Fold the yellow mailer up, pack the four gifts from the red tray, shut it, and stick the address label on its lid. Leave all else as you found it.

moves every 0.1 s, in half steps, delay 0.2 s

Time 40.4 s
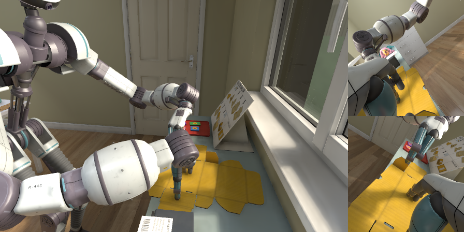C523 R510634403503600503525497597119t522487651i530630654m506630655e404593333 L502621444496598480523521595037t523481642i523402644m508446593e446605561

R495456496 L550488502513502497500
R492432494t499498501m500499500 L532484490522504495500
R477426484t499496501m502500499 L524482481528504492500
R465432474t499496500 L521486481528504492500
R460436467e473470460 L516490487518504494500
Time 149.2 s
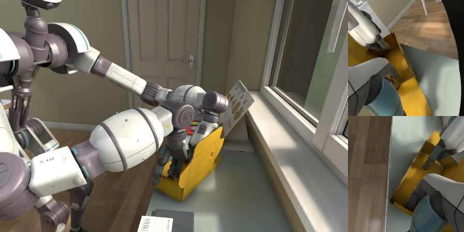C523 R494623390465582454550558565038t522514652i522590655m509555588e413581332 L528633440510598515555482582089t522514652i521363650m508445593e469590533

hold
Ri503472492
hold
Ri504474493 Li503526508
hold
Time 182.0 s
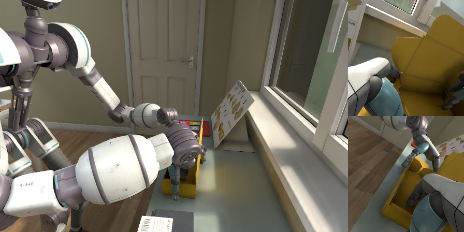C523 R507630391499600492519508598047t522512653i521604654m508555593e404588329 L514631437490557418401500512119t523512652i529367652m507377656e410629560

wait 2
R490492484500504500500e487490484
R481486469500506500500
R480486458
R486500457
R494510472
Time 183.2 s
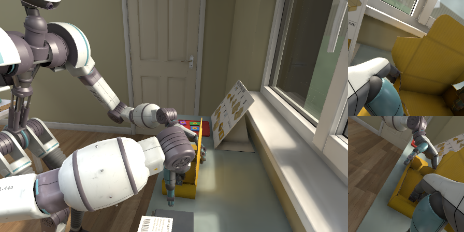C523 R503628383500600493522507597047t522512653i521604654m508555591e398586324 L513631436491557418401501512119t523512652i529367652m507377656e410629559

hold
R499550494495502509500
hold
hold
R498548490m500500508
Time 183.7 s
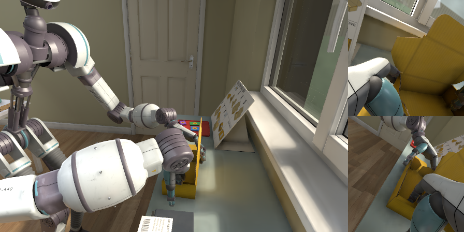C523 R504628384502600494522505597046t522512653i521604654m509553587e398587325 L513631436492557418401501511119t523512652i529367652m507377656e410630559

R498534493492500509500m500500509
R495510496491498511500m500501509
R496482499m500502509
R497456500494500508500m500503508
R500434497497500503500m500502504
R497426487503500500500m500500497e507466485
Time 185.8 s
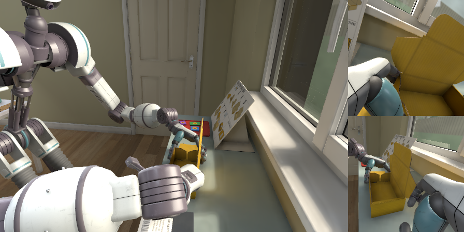C523 R507613364485590541576484563023t524528634i525589635m509554593e387586318 L514631437490557418401500512119t523512652i529367652m507377656e410629560

R543502499520532511500
R542500503520532511500
R542500506520532511500
R542500509521530509500
R545500511522530511500
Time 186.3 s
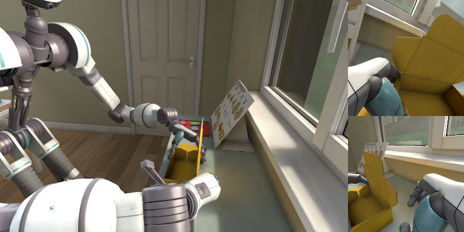C523 R517613364489579561592484537023t524528634i525589635m509554593e389589320 L514631437490557418401500512119t523512652i529367652m507377656e410629560

R544500513521532512500
R541498513520532511500
R537498518520532511500e495510503
R531498525520532511500
R525498536520532511500
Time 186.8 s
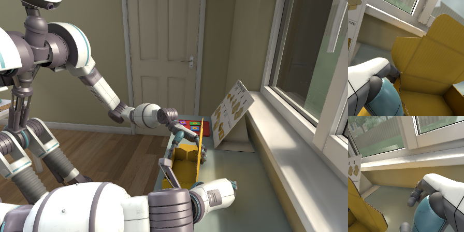C523 R529612368500565576599490509023t524528634i525589635m509554593e390593324 L514631437490557418401500512119t523512652i529367652m507377656e410629560

R519498549520532511500
R512500546516526508500
R504500527
R502502517
Rt504499500 L496498489503502500500
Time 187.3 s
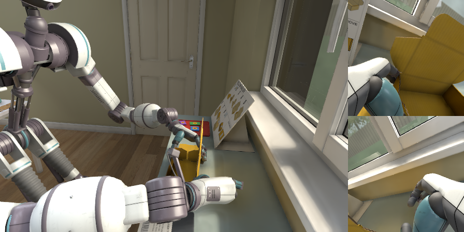C523 R534610376514553583599500484023t521528633i525589635m509554593e388595324 L514632438491557418401500511119t523512652i527367652m506377656e410629560

Lt496484502i502528507m500525499
R501502511500504500500t505499499
Rt506500499
hold
hold
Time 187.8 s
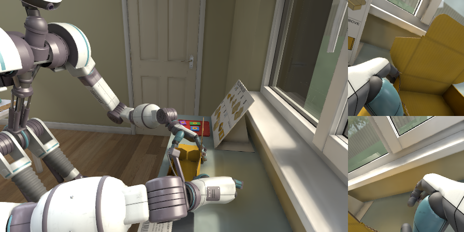C523 R535610376514553584599500484024t522527633i525589635m509554593e388596325 L514631438492556417400499509119t523512652i526366651m506377656e409630559

R481506520t505500500
R459506528
R447506529
R448502522 Lt494484501i504529507
R454502521t501500501
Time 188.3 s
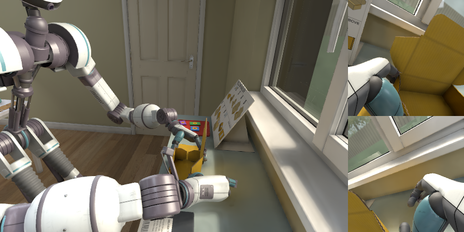C523 R530611379514553584599500483023t526527633i525589635m509554593e384596323 L514631437491556417400499510119t522512652i528366652m507377656e409630559

R459502528t500500501e464496484
R468504539e478498489 Lt498485501
R479502545t499499500e488500495 L500502500
R492502550t499499500
R505500551t498500501i500498500
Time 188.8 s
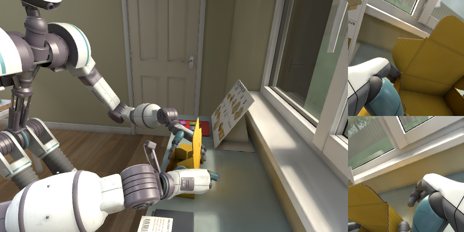C523 R520611386515553583598500482022t527529633i525589635m509554593e374596319 L514631437490556418401500512118t520510652i530367652m508376656e410629560

R513500541i500499500 Lt499486501i500528506
R516500531t499503500i500497499m500500498
R514500517t500503499m500500497
R511500512t500503499i500497499m500500497
R509500508t500503499i500498500
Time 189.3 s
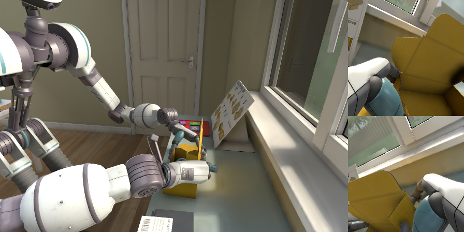C523 R521611395515553584598500482020t524529633i525587635m509554591e377598322 L514631437491556418401500511117t523510652i528368652m507377656e410630560

R509500508i500498500m500500499
R509502508t500503500
R508502506i500498500
Rt500503500
Ri500498500
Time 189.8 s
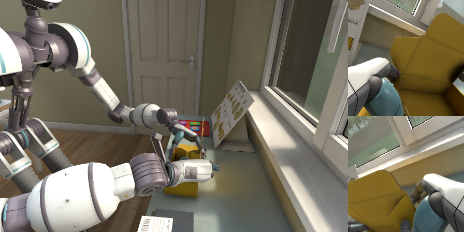C523 R523611396515553584598500482016t524532633i526584634m509555587e379598323 L514631437491556418400499510117t524510652i528368652m507377656e409630559

Rt500503500i500498500
hold
Rt500503499i500498500 Lt495486501m499525498
Rt500503499
Rt500503499
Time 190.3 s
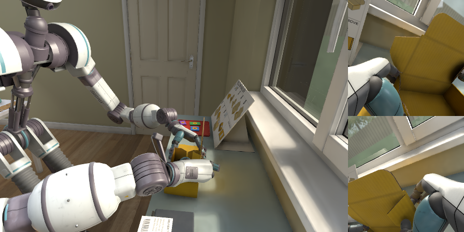C523 R523611396515553584598500482013t524534633i526581634m509555587e380598323 L514631437491556418400499510117t524510652i528368652m507377656e409630559

Rt500503500i500499500
Ri500498500
hold
Rt500503499
Ri500499500
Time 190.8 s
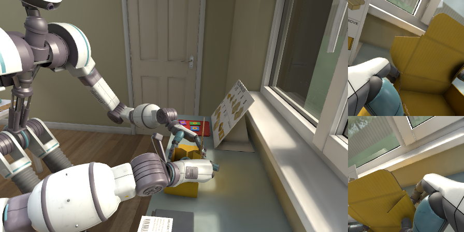C523 R523611396515553584598500482009t524537633i526579634m509555587e380598323 L514631437491556418400499510118t524511652i528368652m507377656e409630559

Rt500503499i500499500
Ri500498500
Rt500503500
hold
Rt500503500i500499500 Lt494485501i503528507
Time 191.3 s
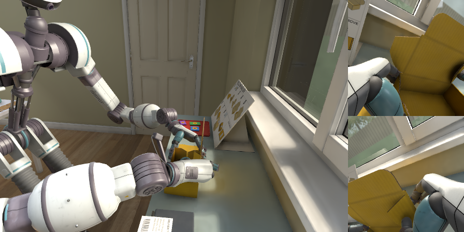C523 R524611396515553584598500482007t524538632i526577634m509555586e380598323 L514631437491556418400499510118t524511652i528368652m507376656e409630559

Rt500503499i500498500
Rt500503499
Rt500503499
Rt500503499i500499500
Rt500503499i500499500
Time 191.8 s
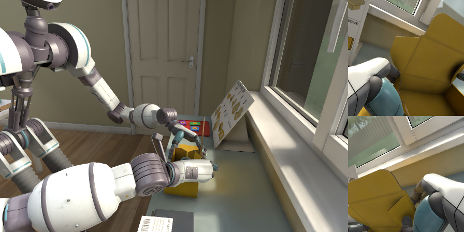C523 R523611396515553584598500482003t524541633i527574634m509555586e380598323 L514631437492556418400499510119t523511652i528365651m507376656e409630559

Rt500503499i500498500
hold
Rt500503500
Rt500504499i500498499
hold
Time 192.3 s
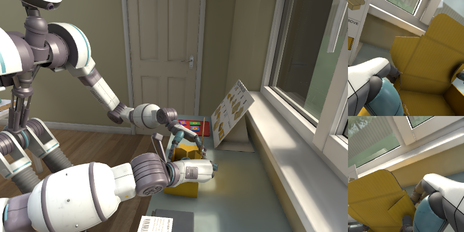C523 R523611396515553584598500482001t524542632i527573634m509555586e380598323 L514631437492556418400499510119t523511652i528365651m507376656e409630559

Rt501505499i501497499m500500501
Rt501505498i501496499
Rm499500500
Rm499500500 Li503532507
Rt500501500i500499500m500500501
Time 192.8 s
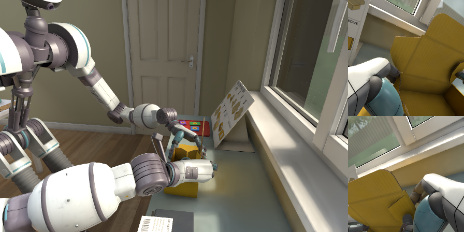C523 R524611396515553584598500482000t524546632i528571634m509555586e380598323 L514631437492556417400499510119t523511652i528365651m507376656e409630559

Rt500499501i500502500
Rt500498500
Rt500497500i500502500
Ri500502500
Rt500496500i499504500
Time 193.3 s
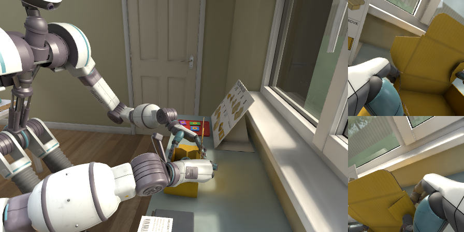C523 R524611397515553584598500482000t524544632i528572634m509555585e380598323 L514631437491556418400499510119t523511652i528368652m507376656e409630559

Rt500492501i499507501m500500503
Rt500488501i498510501m500500504
Rt500487502i498509501m500500505
Rt500489501m500500505
Rt500493500m500500506
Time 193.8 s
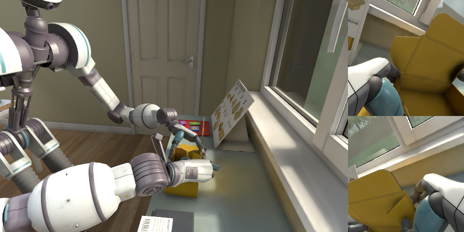C523 R523611396515553584598500482014t524533633i526581635m509554587e380598323 L514631437492556418400499510119t523511652i528368652m507376656e409630559

R499502504t501495499i500503500m500501507
R490502502i500504500m500501508
R477502499t500499500i499505500m500501508
R466504488t499501500i499505500m499501507
R462504471
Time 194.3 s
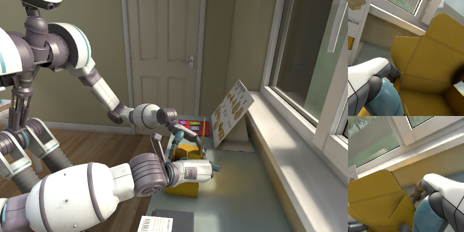C523 R522611396515553583598500482027t525523633i525588635m509554593e379598323 L514632437492556418400499509119t523511652i528368652m507376656e409630559

R469502443t499499502i499504502
R480500427t500498503m500499496
R492498444m501499495
hold
Rm500500498
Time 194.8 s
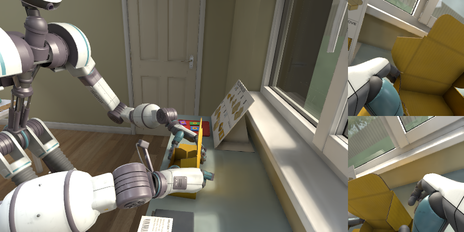C523 R515611384515553583598500482031t524523635i524594637m508555596e370596318 L514631436491557418401500511119t522511652i530368652m508376656e410630559

hold
hold
R498500499
Lt497487501i501525506m498517500
Lt499495501i501510503m499509500
Lt500501500i500501500m500500501
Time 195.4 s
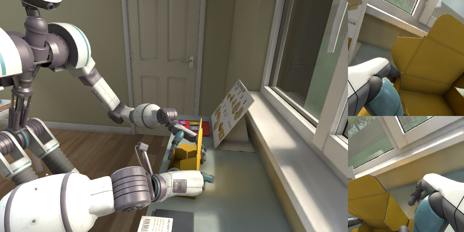C523 R515611383515553583598500482031t524522636i524594637m508554593e369596317 L514631436491557418401500511119t522511652i530368652m508376656e410630559

Li500501500m500500501
Lt499500500i500501500m499500500
Lt499500500i500501500m500501500
Lt500501500i500499499m500499499
Lt500503500i500494497m499494497
Lt500510496i500489493m498490494
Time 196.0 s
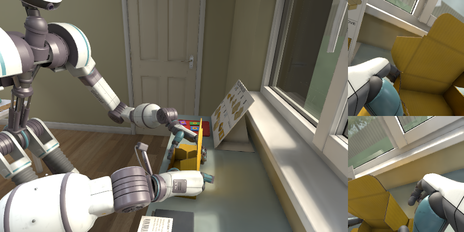C523 R515611383515553583598500482031t524522636i524594637m508554593e369596317 L514631437490557419401500511119t522515651i530366651m508373656e410630559

Lt499512494i500487491m498486491
Lt499514490i500488488m499486491
Lt501511492i501486487m499488492
Lt499505495i501492493
Lt500500499i500497499m500498499
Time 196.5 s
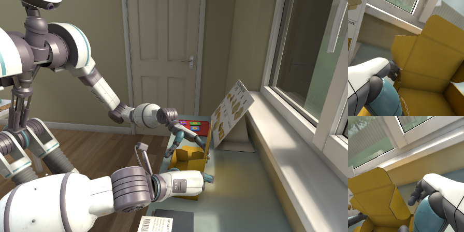C523 R515611383515553583598500482031t524522636i524594637m508554593e369596317 L514631437490557419401500511119t521530644i529351639m506356646e410629559

hold
Li500502502
hold
hold
hold
hold
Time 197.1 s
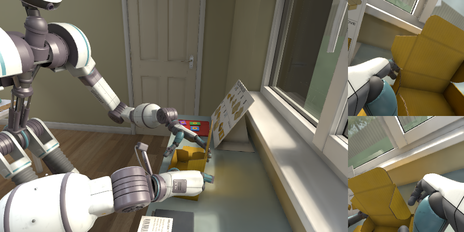C523 R515611383515553583598500482031t524522636i524594637m508554593e369596317 L514631437490557419401500511119t521532641i530346636m506352643e410630559

Lt500501500
hold
hold
Lt500499500
hold
hold
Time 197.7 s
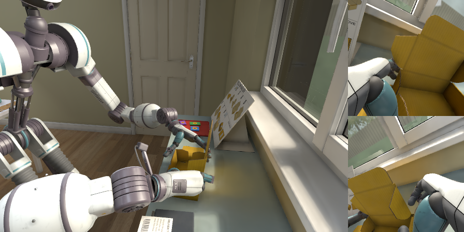C523 R515611383515553583598500482031t524522636i524594637m508554593e369596317 L514631437490557419401500511119t521533641i530346636m506352643e410630559

Lt500501500
Lt500501500
hold
Lt500499500
hold
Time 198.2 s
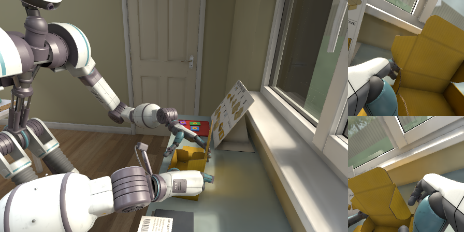C523 R515611383515553583598500482031t524522636i524594637m508554593e369596317 L514631437490557419401500511119t521533641i530346636m506352643e410630559

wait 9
L508484540
L513470581
L509458599i500501501
L491456583e491456580
R500500500 L467452559i500502502e480466569
